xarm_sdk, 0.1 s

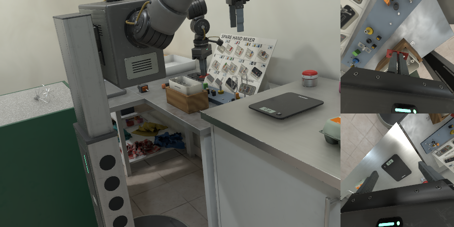R 380 -260 399, 0 0 -100, 46 89 0, 110. L 439 70 163, 0 0 -100, -86 -52 0, 5. Base. Camera -366 -1213 568, 40 84 -36, 88 -47 -12
right.set_servo_cartesian([380.1, -259.8, 399.3, -179.9, 0.1, 152.8])
right.set_gripper_position(850)
left.set_servo_cartesian([439.5, 69.9, 163.5, -179.8, -0.1, -59.0])
left.set_gripper_position(36)
base.move(0.0, 0.0, 0.0)

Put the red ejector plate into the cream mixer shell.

right.set_servo_cartesian([380.2, -259.5, 399.5, -179.9, 0.2, 152.8])
left.set_servo_cartesian([397.8, 79.9, 161.9, -180.1, 0.3, -79.9])
left.set_gripper_position(0)
